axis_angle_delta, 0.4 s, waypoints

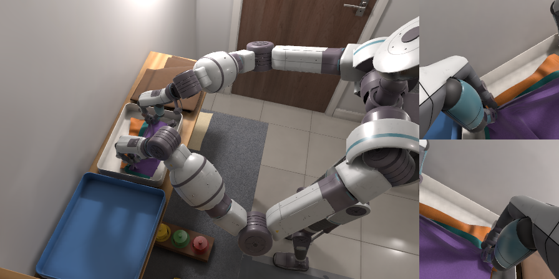R 814 78 394, 15 6 -99, 99 -1 15, 0, tips 21 42 153, 29 57 153, 7 56 152. L 816 266 397, 15 -7 -99, -99 0 -15, 0, tips 21 -42 152, 29 -58 153, 6 -56 151. Base. Camera 420 898 1522, 10 -57 -82, -97 -23 4

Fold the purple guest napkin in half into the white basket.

right position: 0.4 0.0 -0.4; rotation: -0.29 0.96 0.05 0.5; thumb: 0.3 2.8 -1.0; index: 0.0 -1.6 -0.7; middle: -0.1 -0.4 -0.2
left position: 0.4 0.0 -0.3; rotation: 0.44 0.90 0.00 0.7; thumb: 0.3 -2.6 -1.0; index: 0.0 1.8 -0.9; middle: 0.0 0.4 -0.3
base: 0.0 0.0 0.0
